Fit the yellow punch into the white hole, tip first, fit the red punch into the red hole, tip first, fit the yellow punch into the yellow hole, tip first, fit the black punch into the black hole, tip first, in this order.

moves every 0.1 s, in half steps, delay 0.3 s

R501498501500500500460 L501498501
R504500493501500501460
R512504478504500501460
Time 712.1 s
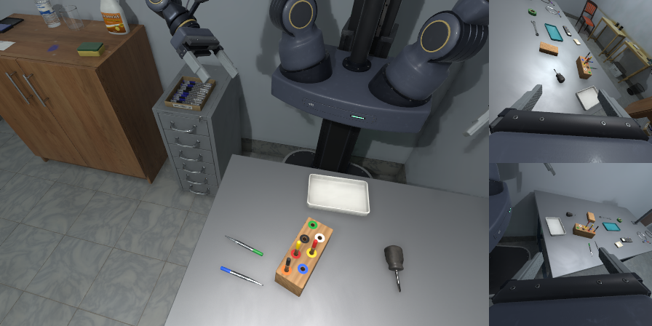C550 R484597397560551438453460421110e491512471 L614606340427551454433464565110e648508405

R522510455509502502460
R533516430513502506460
R542520411517504508460
R545522406519504509462
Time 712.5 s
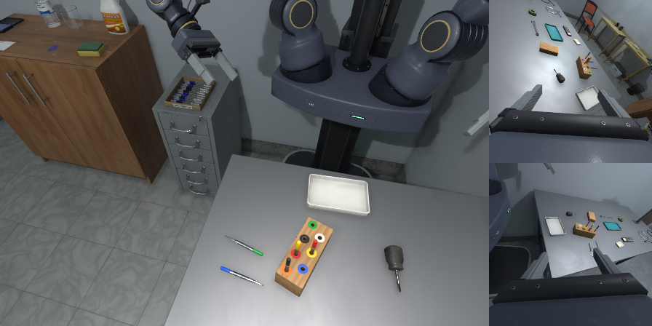C550 R485597394559553439453461420081e490513471 L614606340427551454433464565110e648508405

R544522403520504507500
R545520406517504508500
R545520406517504508500
R544520403519504509500
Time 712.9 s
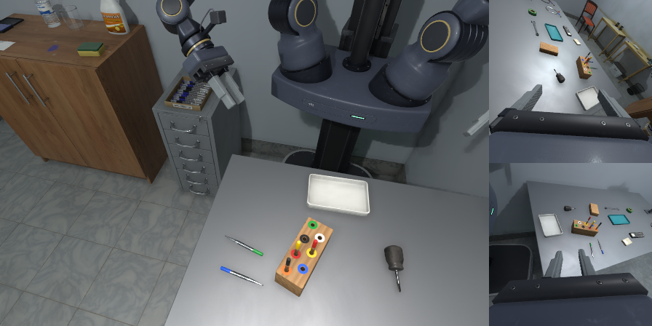C550 R494602375555563446454469417024e487515464 L614606340427551454433464565110e648508405

R543520404519504509500
R543520407519504509500
R545520406519504509500 L500500503
R546522404519504509500
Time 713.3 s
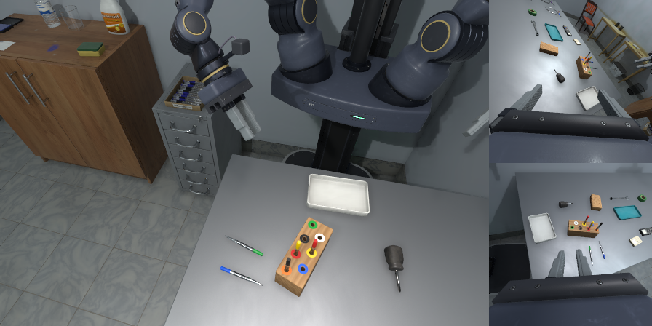C550 R503606355551573454453479414022e484518448 L614606340427551454433464565110e648508405

R542522409517504508500
R541522413517504508500
R540526417516504506500
R538530422516504506500
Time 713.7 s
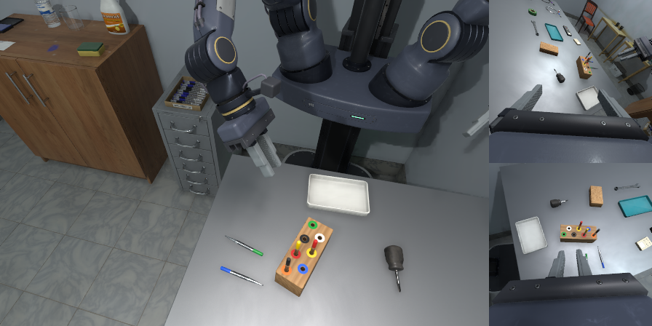C550 R512611335545582464452488413022e489523426 L614606340427551454433464565110e648508405

R532538432513504506500
R527546441512502505500
R519548458507502504500
R510542480
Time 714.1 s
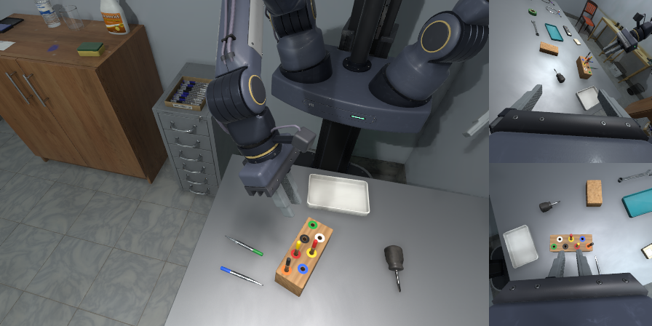C550 R520616319541587473451496413022e500533407 L614606340427551454433464565110e648508405

R503526494
R497510500500500500500
hold
hold
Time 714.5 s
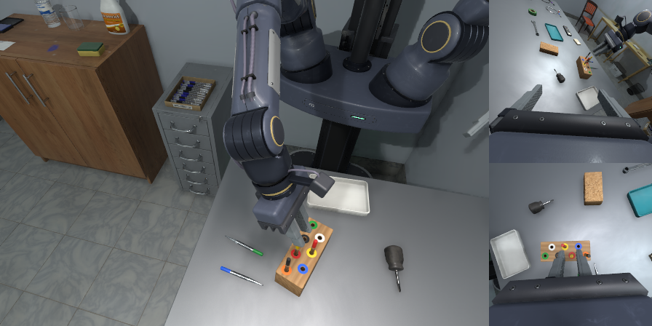C550 R524627310538590478450500414022e506544395 L614606340427551454433464565110e648508405

hold
R500498503
hold
R500498506
hold
R499496504
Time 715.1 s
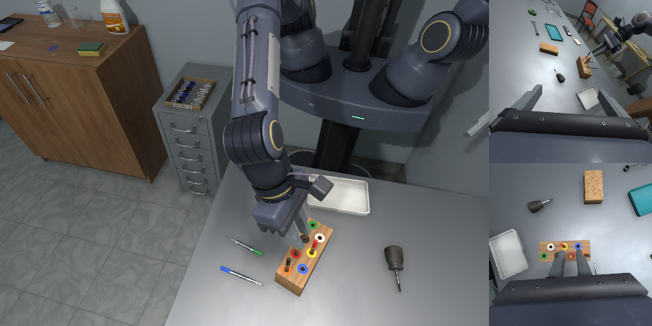C550 R524627309538590478450500414022e506545395 L614606340427551454433464565110e648508405

hold
hold
R499510501
R499524501
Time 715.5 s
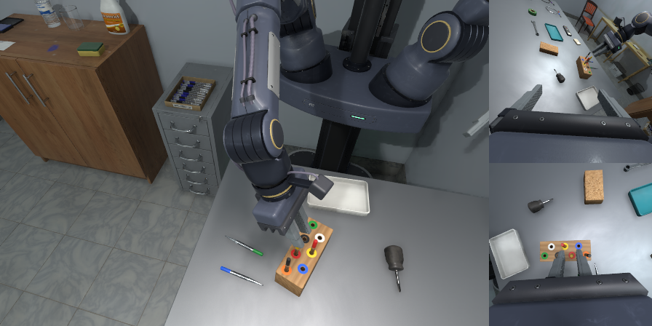C550 R524627310538590478450500414022e506544395 L614606340427551454433464565110e648508405

R499536501
R499540501
R499544501
R500544503
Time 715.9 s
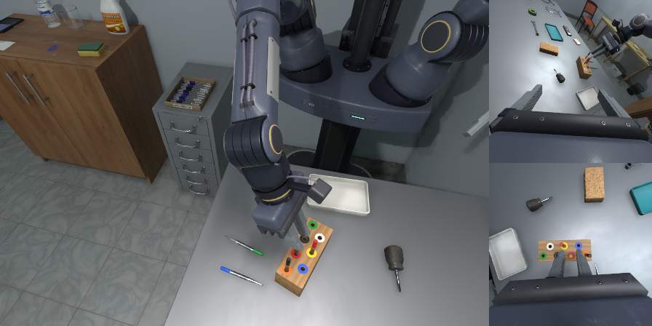C550 R524631310538590478450500414022e505545394 L614606340427551454433464565110e648508405

R499536501
R499528504
R499514501
hold
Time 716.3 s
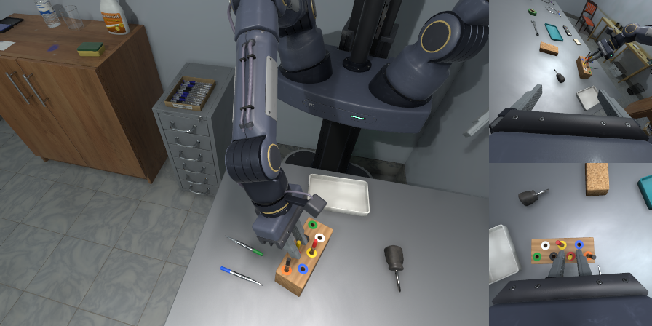C550 R524640310538590478450500414022e505550392 L614606340427551454433464565110e648508405

hold
R500498503499500499478
hold
hold
hold
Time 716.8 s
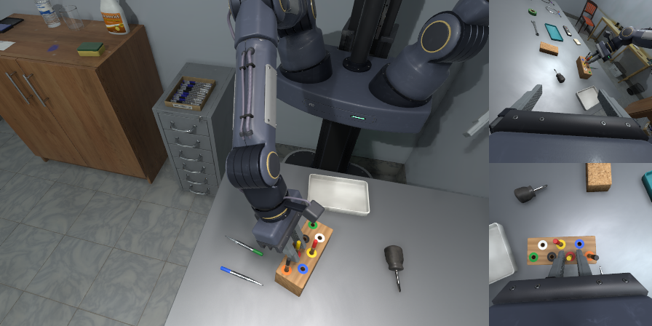C550 R524643309538590478450500414022e504552391 L614606340427551454433464565110e648508405

hold
hold
hold
hold
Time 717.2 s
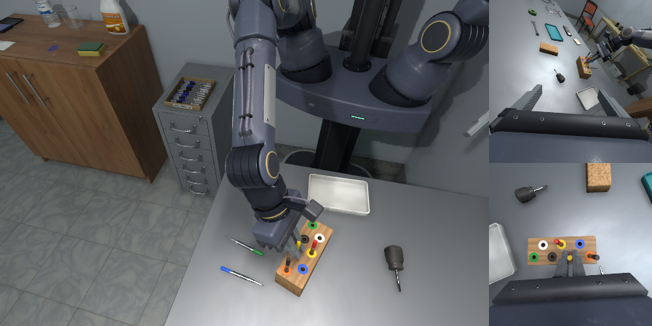C550 R524643309539589477450500414007e504552391 L614606340427551454433464565110e648508405

hold
hold
R500486503
R500472503
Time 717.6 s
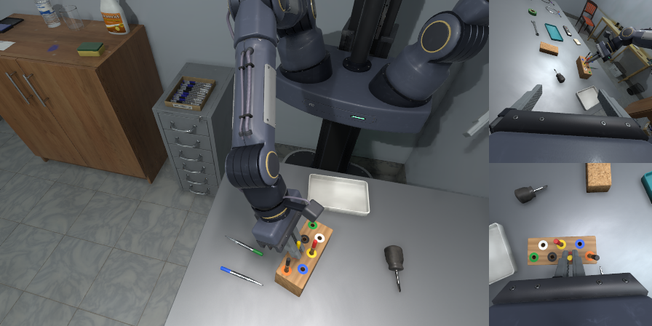C550 R524643309539589477450500414006e504552391 L614606340427551454433464565110e648508405

R500456503
R499448501
R499444501
R502444504
R511448512
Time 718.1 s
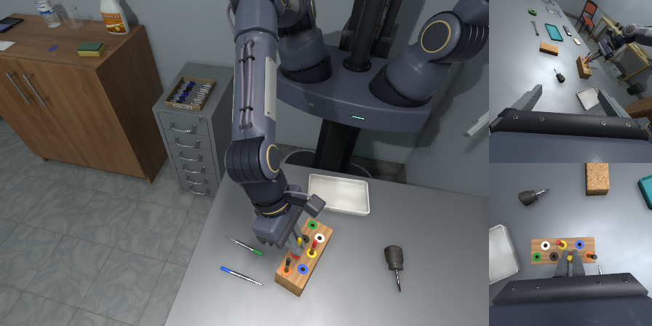C550 R524638310539589477450500414006e504550393 L614606340427551454433464565110e648508405

R519454520
R533472532
R544492537
R550506534
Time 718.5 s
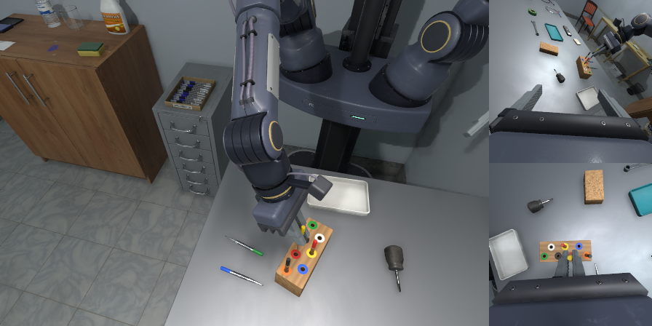C550 R525627310539589477450500414006e506543396 L614606340427551454433464565110e648508405

R547514526
R531520517
R513522509
R503516506e494508495
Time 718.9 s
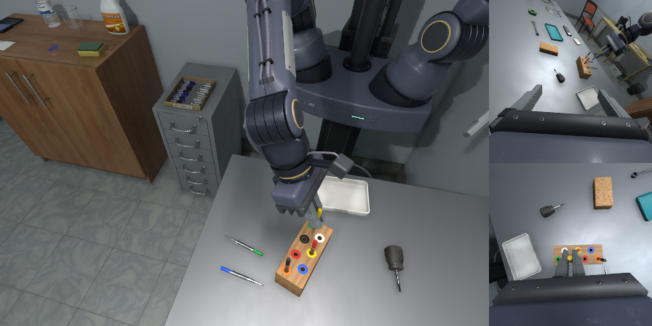C550 R533624317538589477450500414006e509536400 L614606340427551454433464565110e648508405

R500506503e494506497
Re497502500
hold
R499500501
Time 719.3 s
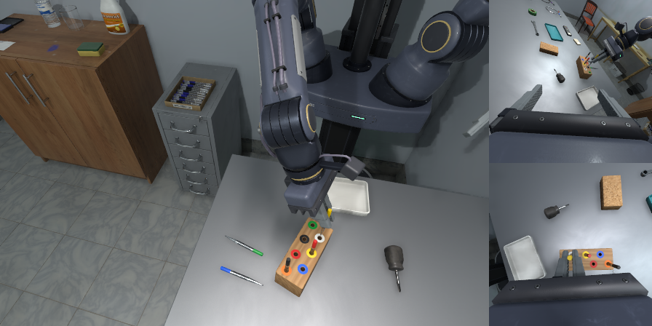C550 R537628319538590477450500414006e509536399 L614606340427551454433464565110e648508405

R497508503
R497516503
R499522501
R499524501
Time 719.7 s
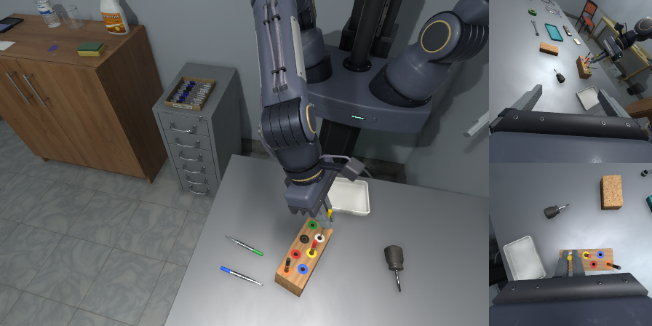C550 R538629318539589477450500414006e509537399 L614606340427551454433464565110e648508405

R499524501499500501500
R499526504
R499526504
R499526501
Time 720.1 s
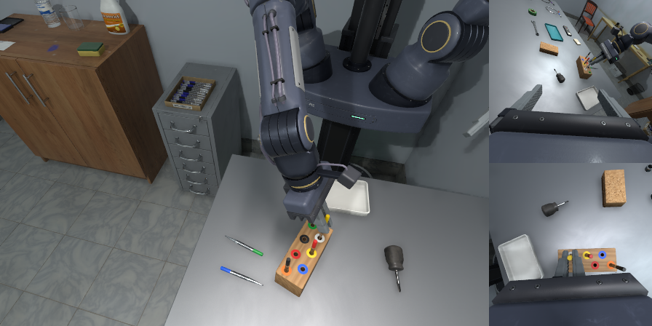C550 R537634318539590477450500414006e509539398 L614606340427551454433464565110e648508405

R499522501
R500520503
R499514501
R499510501
